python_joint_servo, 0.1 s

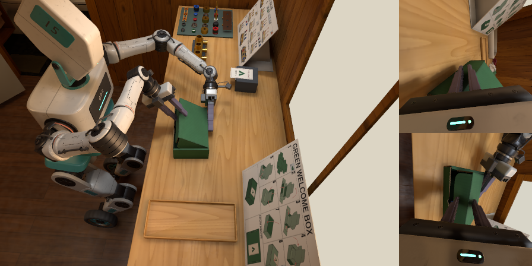R joints 123 14 -96 110 -93 80 1, 454 20 136, 55 6 -83, 83 9 55, 41. L joints 88 37 -97 72 -28 50 12, 589 33 45, 10 -88 -46, 5 -45 89, 14. Torso joints 246. Base. Camera 595 -702 1029, -4 58 -81, 99 11 2
right.servo_j([2.150, 0.237, -1.682, 1.918, -1.617, 1.405, 0.023])
right.gripper.move(0.041)
left.servo_j([1.529, 0.651, -1.689, 1.254, -0.486, 0.873, 0.214])
left.gripper.move(0.014)
torso.move(0.246)
base.move(0.000, 0.000, 0.000)

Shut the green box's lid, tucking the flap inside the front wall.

right.servo_j([2.171, 0.211, -1.758, 2.078, -1.818, 1.384, 0.248])
right.gripper.move(0.039)
left.servo_j([1.529, 0.651, -1.689, 1.257, -0.485, 0.873, 0.216])
